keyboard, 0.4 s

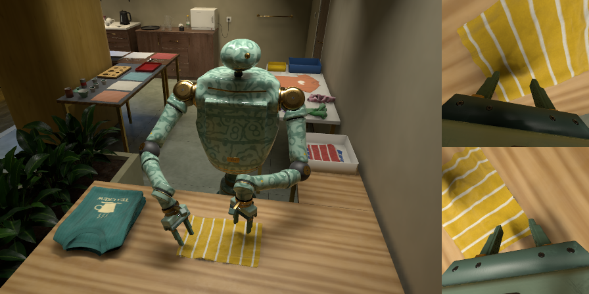R -141 925 848, 38 90 -23, -52 0 -85, 55. L 88 932 919, -1 100 -4, -66 2 75, 65. Base. Camera 1801, 0 51 86, 100 0 0

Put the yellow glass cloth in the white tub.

R> d11 f1 s1 k3 q11 j5 L> a10 f3 w14 q7 z3
